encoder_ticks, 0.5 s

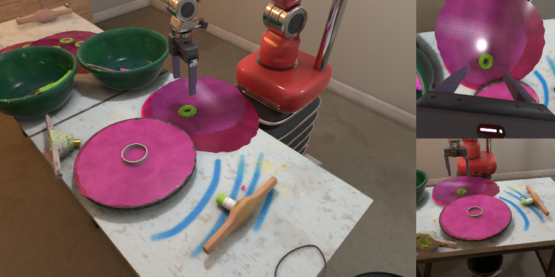R joints 13 12 123 0 44 0, 450 -100 155, 2 0 -100, 23 97 0, 110. Camera 1030 610 782, -50 -50 -70, -72 70 1
2197,2182,3443,2049,2554,2053,110

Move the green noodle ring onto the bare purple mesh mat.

done
